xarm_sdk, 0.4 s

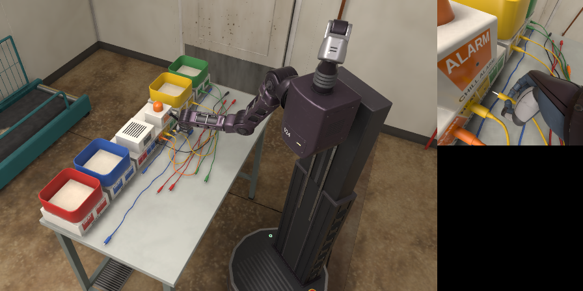R 285 -592 25, 43 -21 -88, -78 -58 -24, 1, tips 15 28 90, 16 45 92, 5 38 52, -9 36 47, -18 35 43. Base. Camera 791 651 1262, -36 -61 -70, -88 48 4
arm.set_servo_cartesian([284.8, -592.0, 25.3, -164.6, -24.0, -59.8])
arm.set_gripper_position(7)
arm.move_thumb(14.8, 28.3, 90.2)
arm.move_index(15.6, 45.1, 91.8)
arm.move_middle(5.4, 38.0, 52.5)
arm.move_ring(-8.6, 36.2, 46.8)
arm.move_little(-18.3, 35.2, 42.7)
base.move(0.0, 0.0, 0.0)

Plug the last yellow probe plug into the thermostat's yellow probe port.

arm.set_servo_cartesian([287.7, -594.0, 25.7, -164.7, -23.3, -59.7])
arm.set_gripper_position(5)
arm.move_thumb(15.6, 35.5, 86.1)
arm.move_index(16.8, 38.1, 87.7)
arm.move_middle(5.4, 37.3, 53.2)
arm.move_ring(-9.0, 35.7, 47.0)
arm.move_little(-17.7, 34.4, 42.8)
